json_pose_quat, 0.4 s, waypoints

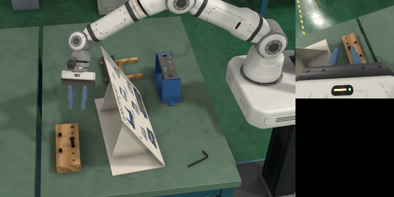R 784 95 1042, 17 60 -78, 96 -29 -1, 33. Base. Camera 807 1393 2195, -16 -74 -66, -98 20 1
{"arm": {"position": [0.784, 0.095, 1.042], "rotation": [0.200, -0.760, -0.561, -0.261], "gripper": 0.033}, "base": [0.000, 0.000, 0.000]}

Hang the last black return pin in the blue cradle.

{"arm": {"position": [0.814, 0.127, 0.960], "rotation": [0.208, -0.744, -0.579, -0.262]}}
